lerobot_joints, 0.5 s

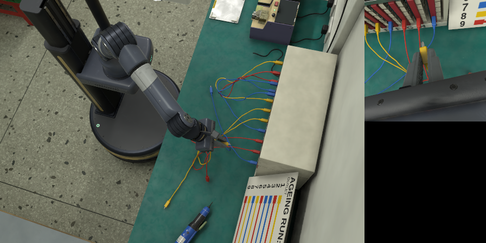R joints 36 43 64 36 52 -65, 629 -292 954, 60 13 -79, 21 -98 0, 11. Torso joints 418. Base. Camera 754 -694 2248, -21 32 -92, 95 30 -11
{"j1.pos": 36.3, "j2.pos": 43.2, "j3.pos": 63.8, "j4.pos": 35.5, "j5.pos": 51.7, "j6.pos": -65.3, "grip.pos": 10, "t1.pos": 417.8, "forward.pos": 0.0, "left.pos": 0.0, "turn_left.pos": 0.0}

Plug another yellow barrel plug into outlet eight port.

{"j1.pos": 29.6, "j2.pos": 41.2, "j3.pos": 59.2, "j4.pos": 28.2, "j5.pos": 51.0, "j6.pos": -48.6, "grip.pos": 0, "t1.pos": 417.7, "forward.pos": 0.2, "left.pos": -0.1, "turn_left.pos": 0.0}
